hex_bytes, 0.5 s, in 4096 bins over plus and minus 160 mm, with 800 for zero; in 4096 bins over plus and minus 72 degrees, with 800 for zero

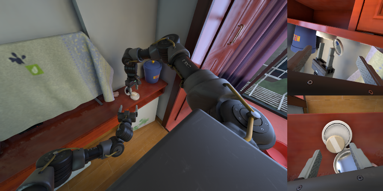R -82 547 567, 0 100 0, -64 0 -77, 62. L -107 570 415, 0 18 98, -100 0 0, 100. Camera 611, 0 73 68, 100 0 0

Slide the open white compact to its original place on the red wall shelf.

80080694D80880C7FE7B780080180080080080017F
